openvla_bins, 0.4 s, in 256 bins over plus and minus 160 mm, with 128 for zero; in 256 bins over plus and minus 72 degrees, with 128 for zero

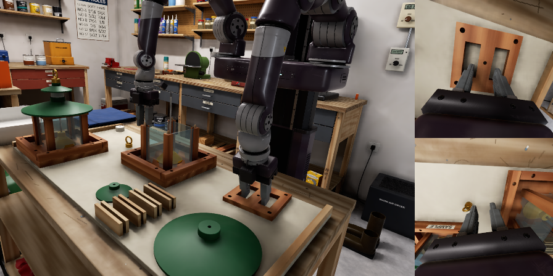R -230 -55 974, -7 95 31, 88 20 -43, 28. L 123 147 680, 11 84 53, 81 23 -54, 44. Base. Camera 1175, 7 -95 -31

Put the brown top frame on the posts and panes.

128 128 128 128 128 128 77 129 132 130 128 128 128 119 128 128 128
